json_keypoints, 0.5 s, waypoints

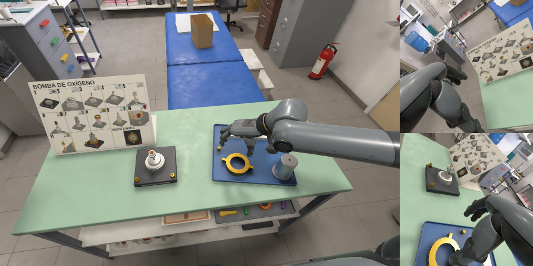R 481 -185 151, 1 2 -100, 64 77 2, 79, tips 17 -1 124, 28 94 124, 6 95 125, -13 40 67. L 358 422 456, -1 0 -100, -95 -30 1, 96, tips 17 13 122, 29 -106 123, 6 -107 125, -18 -107 121. Base. Head -8 50. Camera 126 -10 679, 63 -9 -77, -14 -99 0
{"right": {"points": [479.7, -187.5, 270.7, 449.0, -223.5, 149.7, 512.4, -147.2, 151.7], "thumb": [17.0, -1.0, 123.7], "index": [27.9, 94.3, 124.4], "middle": [5.6, 95.1, 124.7], "ring": [-13.1, 40.2, 66.8]}, "left": {"points": [359.2, 422.3, 575.6, 303.0, 404.7, 456.0, 413.6, 439.6, 455.1], "thumb": [16.9, 12.7, 121.9], "index": [29.1, -106.0, 123.5], "middle": [5.6, -106.9, 124.6], "ring": [-18.0, -107.0, 121.0]}, "base": [0.0, 0.0, 0.000], "head": [-0.138, 0.879]}

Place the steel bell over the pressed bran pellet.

{"right": {"points": [443.8, -386.0, 265.9, 402.2, -411.6, 145.6, 487.3, -360.4, 146.2], "thumb": [17.1, -1.3, 123.7], "index": [28.1, 94.3, 124.3], "middle": [5.6, 95.1, 124.8], "ring": [-13.1, 40.5, 67.1]}, "left": {"points": [359.4, 422.3, 575.6, 303.2, 404.8, 456.0, 413.8, 439.7, 455.1]}, "head": [-0.136, 0.878]}
